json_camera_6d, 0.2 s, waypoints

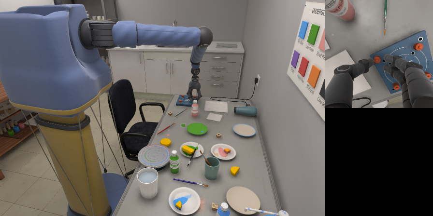R 283 -76 1805, 4 88 47, -72 -30 63, 25, tips 0 -24 177, 15 23 178, -15 23 178. Base. Camera 1605, -4 -88 -48
{"arm": {"position": [0.283, -0.076, 1.805], "rotation": [-0.698, 0.358, -0.621, -0.715, -0.305, 0.629], "gripper": 0.025, "thumb": [0.000, -0.024, 0.177], "index": [0.015, 0.023, 0.178], "middle": [-0.015, 0.023, 0.178]}, "base": [0.000, 0.000, 0.000]}

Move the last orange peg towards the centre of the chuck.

{"arm": {"position": [0.289, -0.074, 1.802], "rotation": [-0.697, 0.360, -0.620, -0.716, -0.308, 0.627], "gripper": 0.025, "thumb": [0.000, -0.025, 0.177], "index": [0.015, 0.024, 0.178], "middle": [-0.015, 0.023, 0.177]}, "base": [0.000, 0.000, 0.000]}
